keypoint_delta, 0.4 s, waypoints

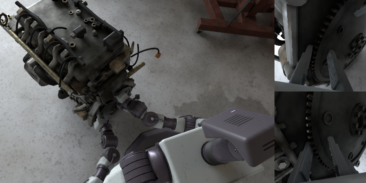R -47 1113 435, -58 60 54, 41 80 -44, 34. L -119 1158 357, -28 42 86, 84 55 0, 34. Camera 1416, 8 92 39, 100 -8 0

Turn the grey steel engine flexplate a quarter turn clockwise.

R499501501514527485486473515 L500501502471482499528519499
